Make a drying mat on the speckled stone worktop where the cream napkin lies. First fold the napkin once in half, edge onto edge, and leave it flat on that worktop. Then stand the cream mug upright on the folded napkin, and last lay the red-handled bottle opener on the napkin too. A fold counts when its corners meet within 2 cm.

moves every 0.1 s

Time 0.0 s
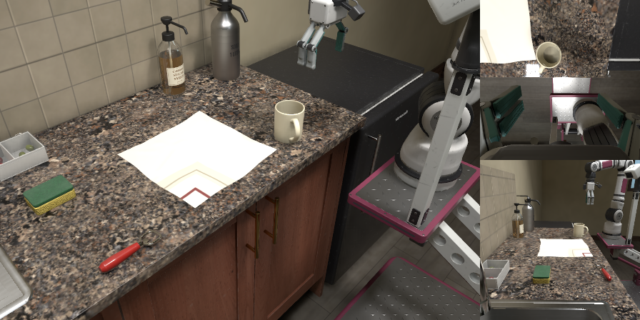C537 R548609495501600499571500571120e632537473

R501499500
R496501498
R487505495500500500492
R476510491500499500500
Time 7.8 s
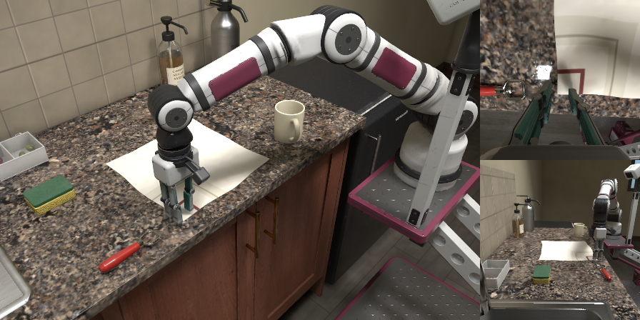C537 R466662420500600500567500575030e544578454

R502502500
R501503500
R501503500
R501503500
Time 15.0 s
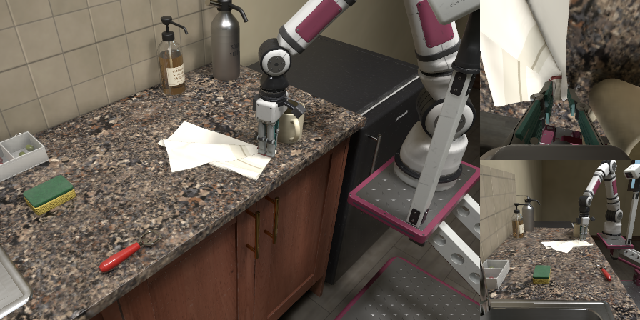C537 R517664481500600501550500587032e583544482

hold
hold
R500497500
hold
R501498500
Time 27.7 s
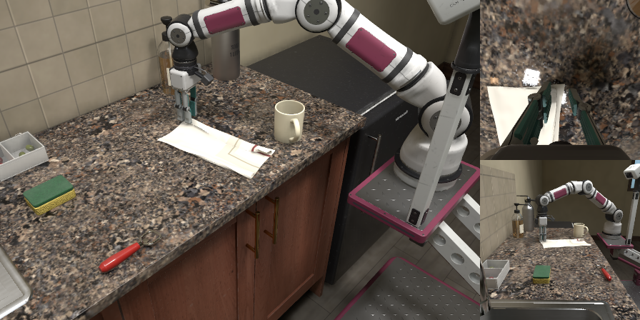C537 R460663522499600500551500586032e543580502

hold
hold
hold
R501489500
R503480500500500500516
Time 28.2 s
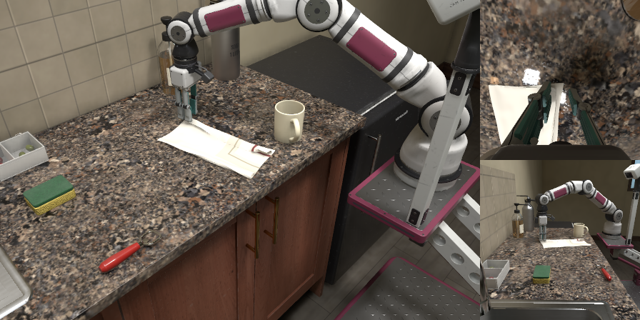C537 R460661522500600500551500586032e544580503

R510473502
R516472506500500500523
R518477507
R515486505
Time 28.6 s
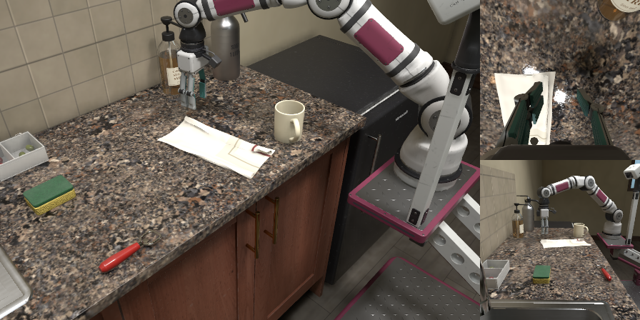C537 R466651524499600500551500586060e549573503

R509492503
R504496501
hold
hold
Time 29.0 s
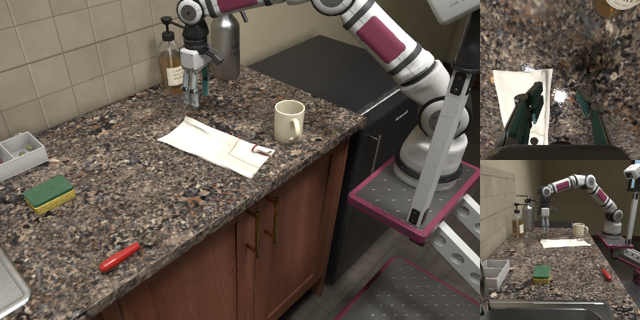C537 R467650525500600500551500586060e551571503

R496502497500501500490
R491507493501502500472
R486513490501503499500
R484515490500503500485
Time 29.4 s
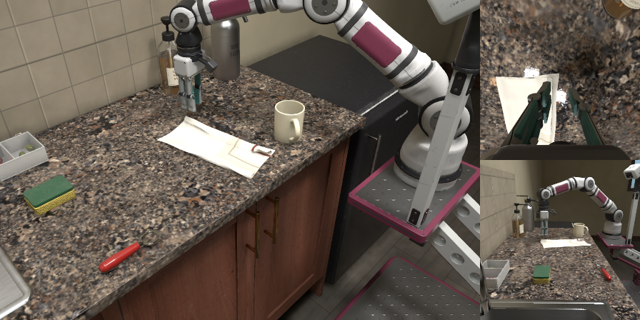C537 R462655521501600500554499584031e547575502

R488518493500502500500
R494517496
R498516497
R500512499500501501493
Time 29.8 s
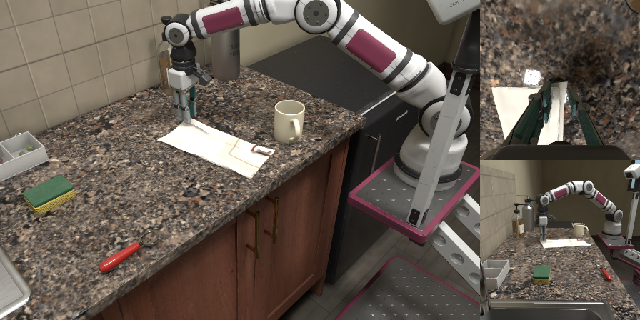C537 R459663520501600501555499584027e543581501

R500506499
R500500497500500500491
R499497496
R498498496500500500486
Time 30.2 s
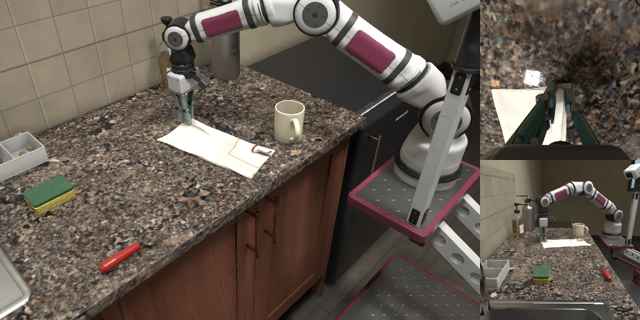C537 R458664518501600501555499583011e542581500

R499498496
R500498497
R500497498
hold
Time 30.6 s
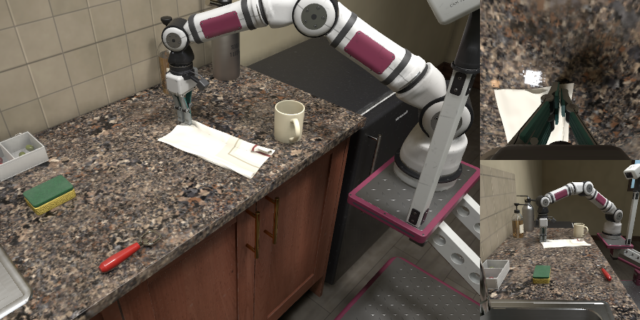C537 R458664517501600501555499583002e541582500

hold
R501498500
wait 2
R502489498
R503480495
R503471491
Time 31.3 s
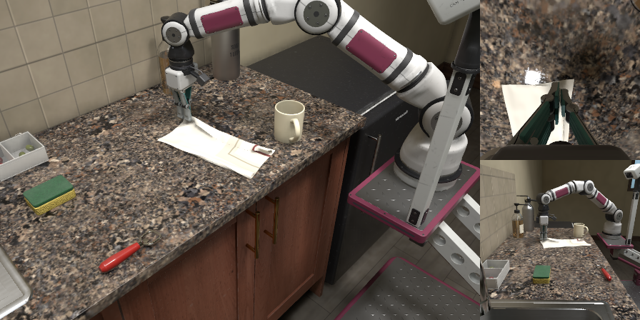C537 R458659516500600501555499583002e542580499

R504467489
R504464487
R505467486
R505473488
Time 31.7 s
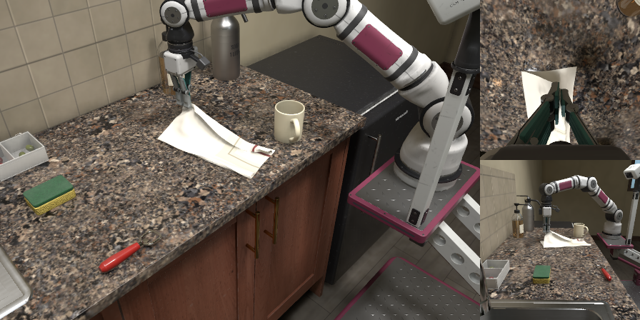C537 R460645510500600501555499583002e545575496

R504481491
R502489495
hold
hold
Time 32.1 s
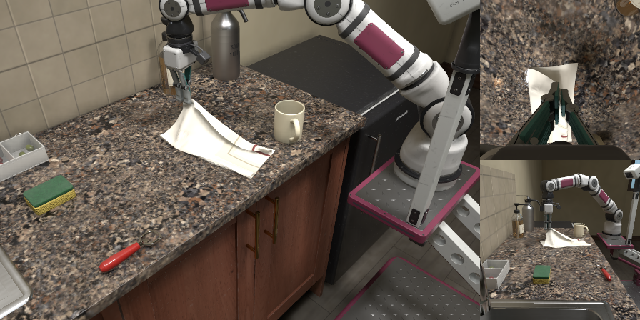C537 R460642509501600501555499583002e546573494

hold
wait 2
R501504507
R501511514
R500518519
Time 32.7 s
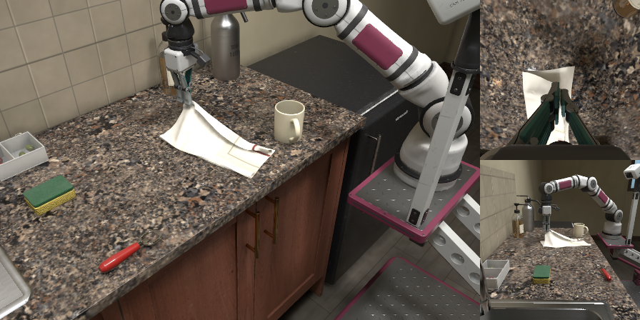C537 R460646513501600500555499583002e546575496

R499520520
R499521518
R499518512
R499517507
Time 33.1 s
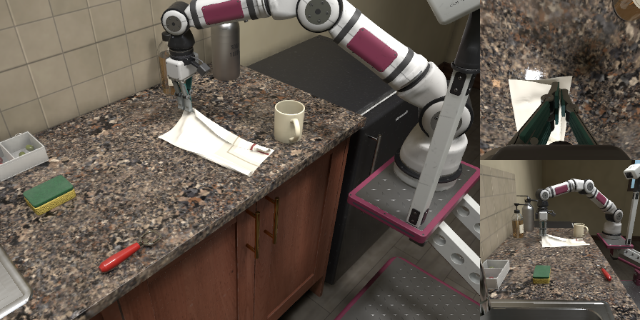C537 R458656519501600500555499583002e543579500

R499517505
R498516503
R499514503500500500518
R502507504
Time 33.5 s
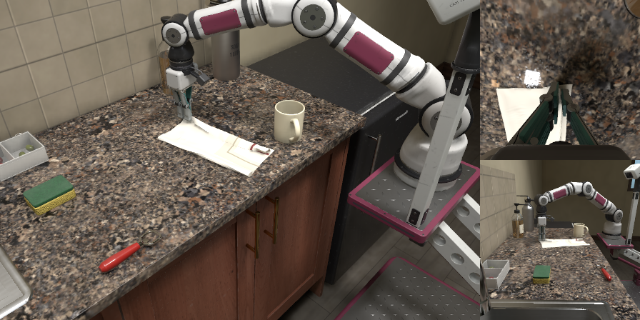C537 R458663521501600500555499583012e541583501

R505499506500500501527
R506497507
R506497507
hold
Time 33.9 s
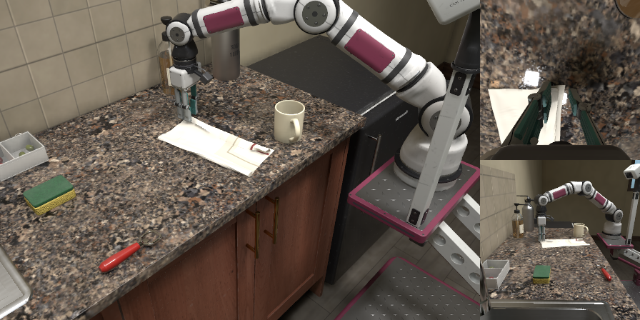C537 R460663524500600500555500583032e542582503

R502497501
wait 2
R502500500
R502502499500500500491
R501502498
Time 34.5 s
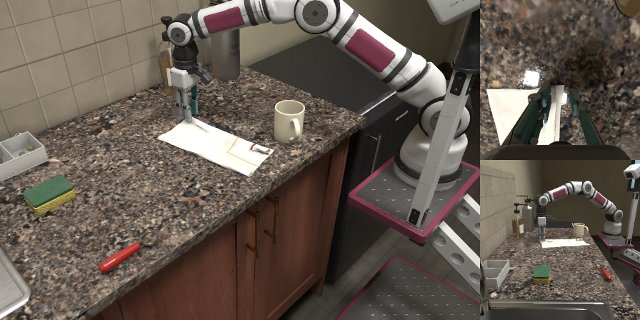C537 R460664524500600500555500583032e543581503

R499499496500500500482
R499498496
R499498496500500500487
R498498496
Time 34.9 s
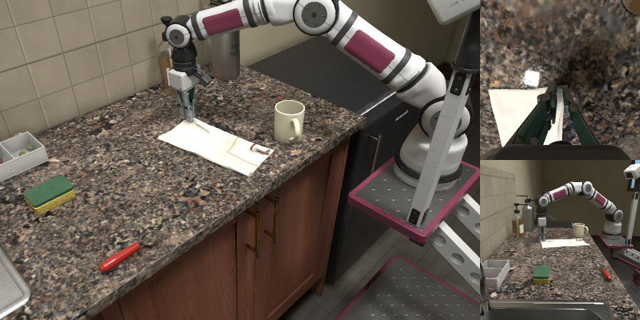C537 R459664522500600500555499583003e542582502

R498497496
hold
R501498499
hold
hold
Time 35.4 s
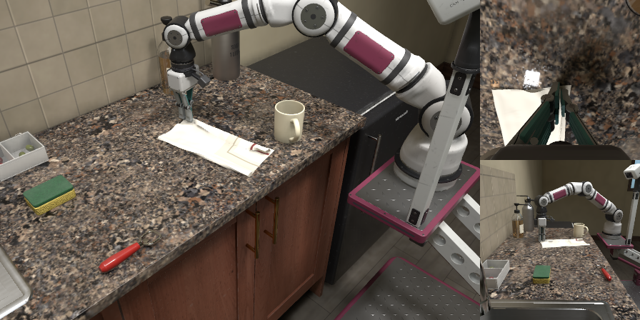C537 R458664521500600500555499583001e541583502

hold
R501488495
R502478489
R503467484
R504461483
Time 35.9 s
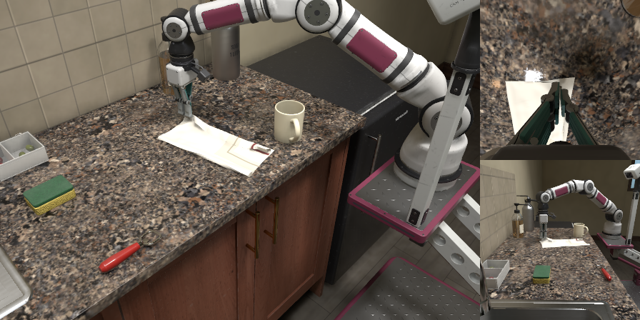C537 R459656517500600501555499583001e543579499

R507457485500501500500
R511460488500502500500
R511466492
R509474495499501500500
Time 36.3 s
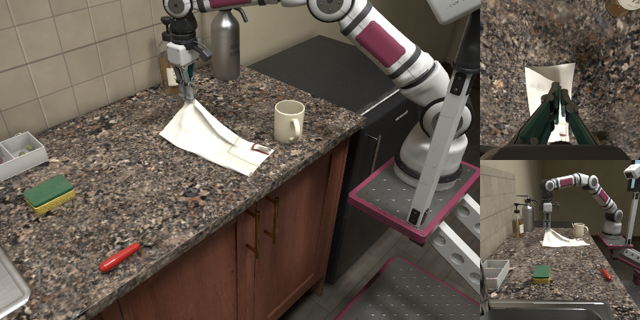C537 R462640512500600501557500582001e548571496

R506486497
hold
hold
hold
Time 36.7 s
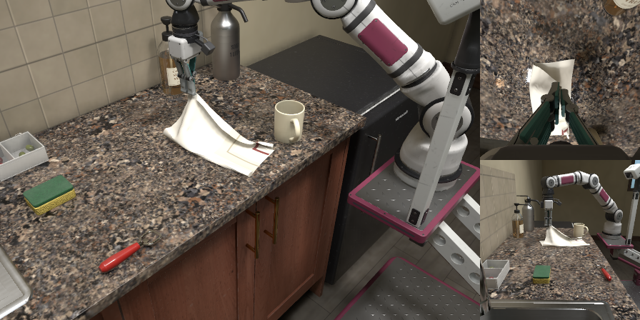C537 R463637511500600500557500582001e549570495

hold
hold
hold
R500505505
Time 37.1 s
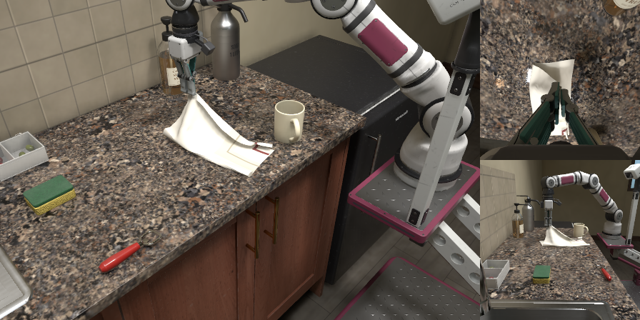C537 R463637511500600500557500582001e549570495

R499514511
R498524517
R497528519
R497529518
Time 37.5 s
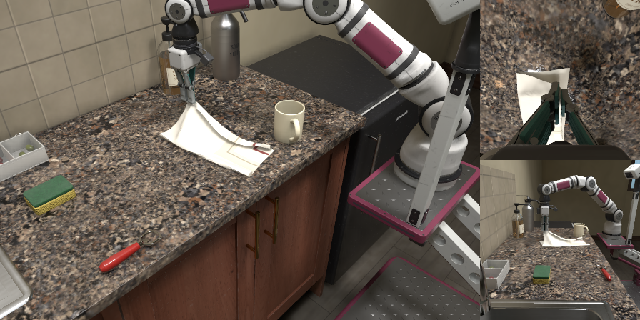C537 R461649519500600500557500582001e547574499

R497529516
R497525512
R497520508
R498516505
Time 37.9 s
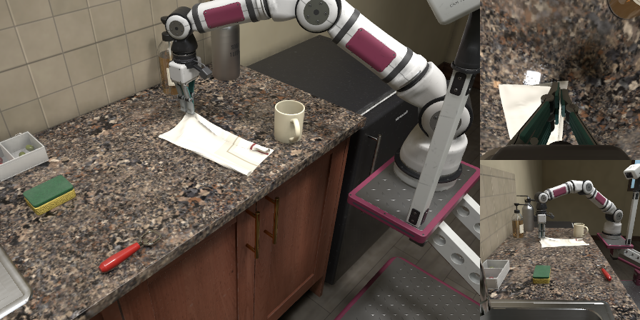C537 R459660523500600500557500582001e543580502

R499513505501500501518
R502507505
R504500505500500500529
R505497505
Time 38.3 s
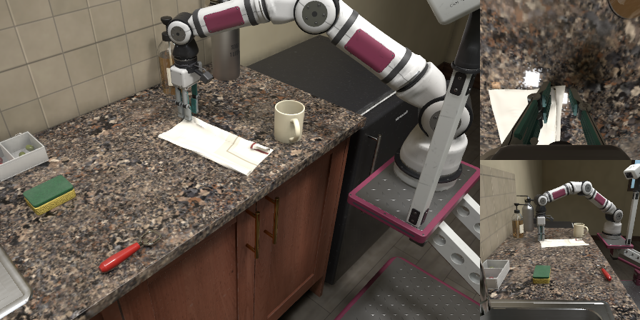C537 R460663526500600500557500582032e543582503

R505497505
hold
hold
hold
R505490498500503500500
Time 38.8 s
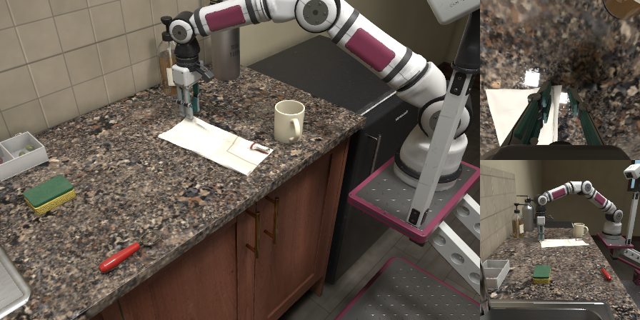C537 R461663527500600500557500582032e543581504

R511483495500505500500
R524485492
R535494490
R532500491
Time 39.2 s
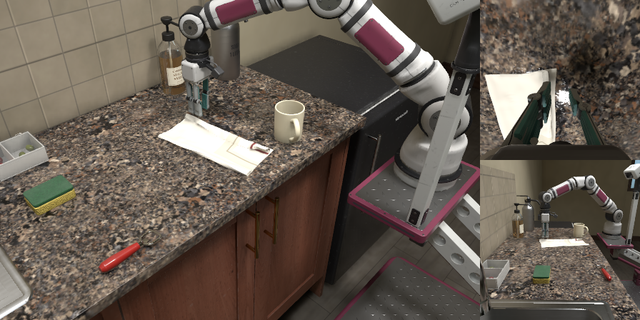C537 R470659524500600500561500580032e551570502

R523504491
R512506492
R502505492
R497504492
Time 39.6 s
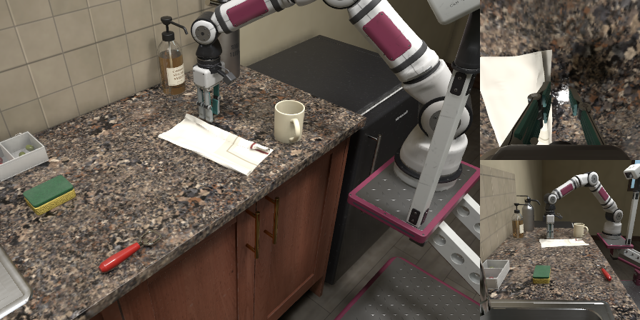C537 R476662520500600500561500579032e554566500

R495502492
R496502494
R497502495
R499501497
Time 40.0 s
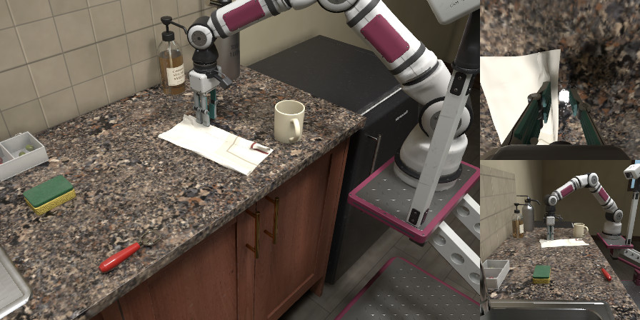C537 R473663517500600500561500579032e552568499

hold
hold
R501498500
hold
R501497500
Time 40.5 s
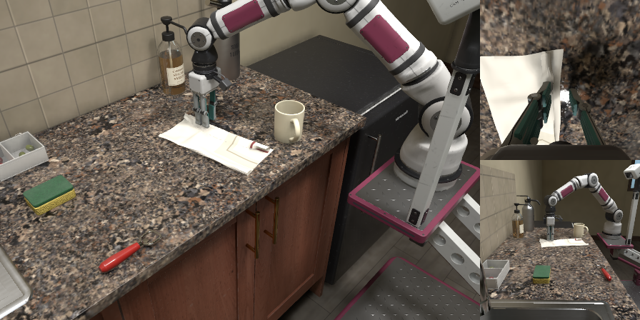C537 R473664517500600500561500580032e552568499

R502490498
R505481496
R516478487
R528483477
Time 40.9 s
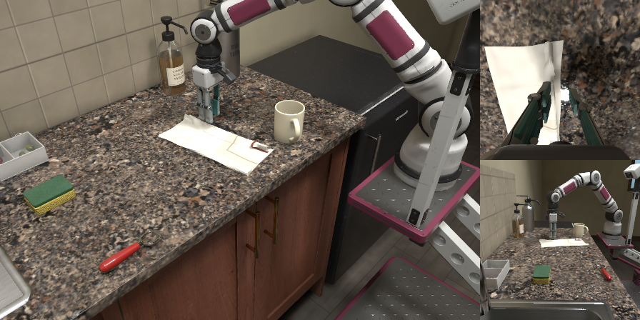C537 R478657513500600500561500580032e556564497

R537489469
R542494466
R542496465499500500500
R542497465499500500497
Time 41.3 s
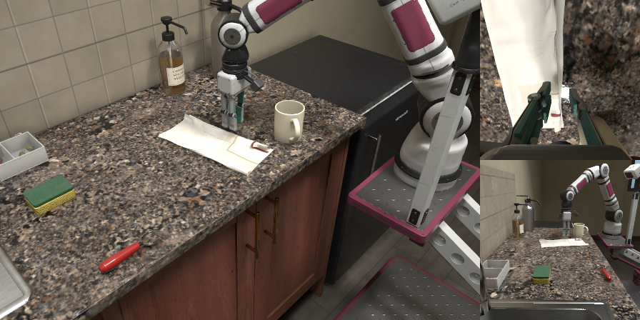C537 R496656499499600500561501579032e570551490

R541497466500500500497
R539497468500500500497
R532497474
R521497483
